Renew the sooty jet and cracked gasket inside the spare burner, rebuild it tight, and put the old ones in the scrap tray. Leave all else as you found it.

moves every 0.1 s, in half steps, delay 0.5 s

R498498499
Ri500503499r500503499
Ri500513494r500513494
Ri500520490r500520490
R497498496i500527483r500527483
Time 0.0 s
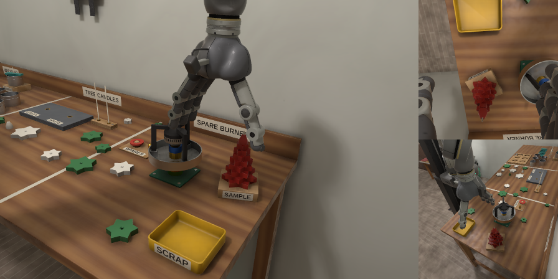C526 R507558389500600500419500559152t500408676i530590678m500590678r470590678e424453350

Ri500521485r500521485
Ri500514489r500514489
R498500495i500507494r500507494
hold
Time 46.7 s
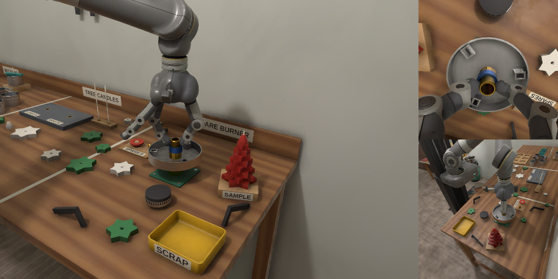C526 R483582424500600500401500514021t500476676i530620661m500521678r470620661e385491419

R498498499500478500500
R499498497499462497500i500497502r500497502
R499498497499448497500
R499498497501436498500
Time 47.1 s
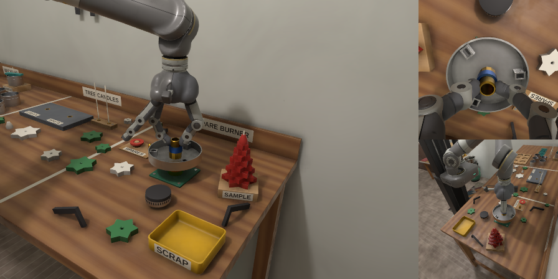C526 R482582424500600500401500514017t500477675i530615665m500518677r470615665e386491419

R499498497501426498500
R499498497501414498500
R499498497501402498500
R501498498501394498500
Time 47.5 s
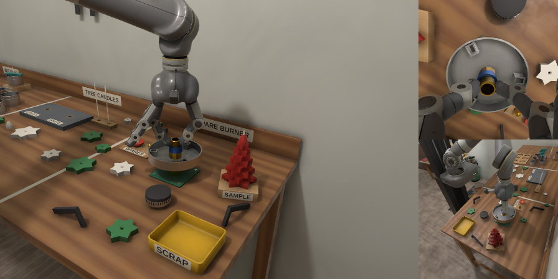C526 R482582424500600500400500492017t500478675i530606671m500518677r470606671e387489418

R501498498501394498500
R501498498501396498500
R501498498501394498500
R501498498503394499500
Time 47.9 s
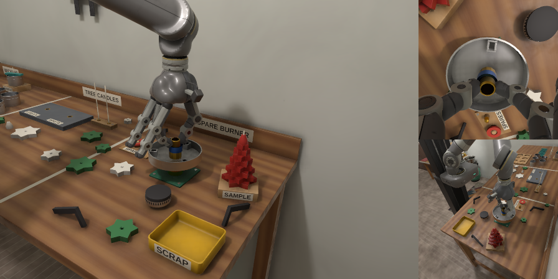C526 R482582424500600500424499436017t500478675i530606672m500518677r470606672e390480411

R503498499502396501500
R503498499500394500500
R503498499502394501500
R503498499502396501500
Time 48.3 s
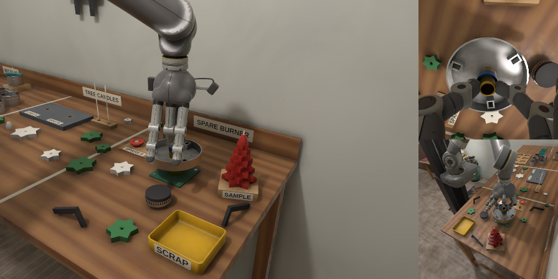C526 R483582424500600499495499400017t500478675i530606672m500518677r470606672e396470401

R502498501502396501500
R500498500502394501500
R502498501502394501500
R500498500500394500500
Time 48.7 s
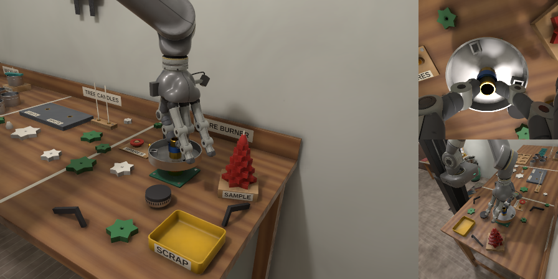C526 R483582424500600499571499429017t500478675i530606672m500518677r470606672e402464392

R500498500500396500500
R500498500499396502500
R500498500499394502500e518500487
R500498500499394502500
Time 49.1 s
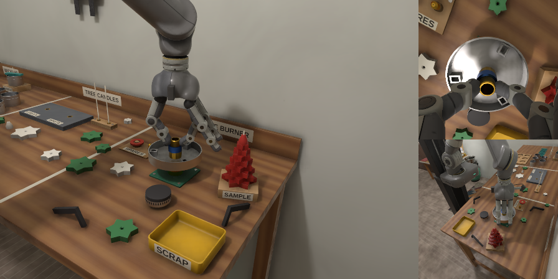C526 R483582424500600500600500503017t500477675i530606672m500517677r470606672e408460385

R498498499500396500500
R498498499500396500500
R498498499499394502500
R498498499499394502500
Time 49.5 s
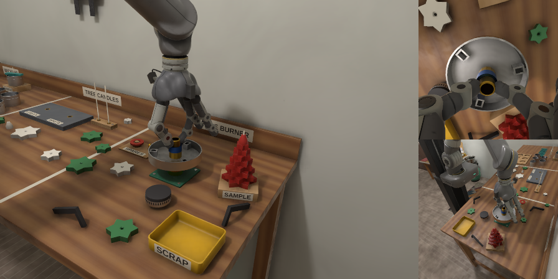C526 R483582424501600500566500575017t500477675i530606672m500517677r470606672e412459379

R498498499498396499500
R498498499498396499500
R499498497498396499500
R499498497500394500500
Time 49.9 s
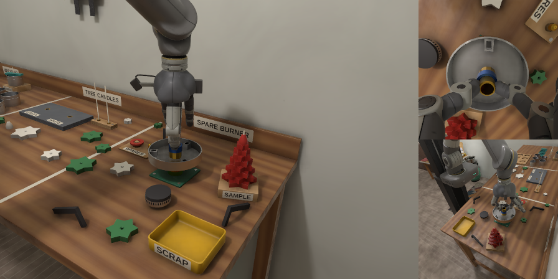C526 R483582424501600501489499599017t500477675i530606672m500517677r470606672e416458374

R499498497500394500500
R499498497498398499500
R499498497498404499500e510502494
R499498497500438500500
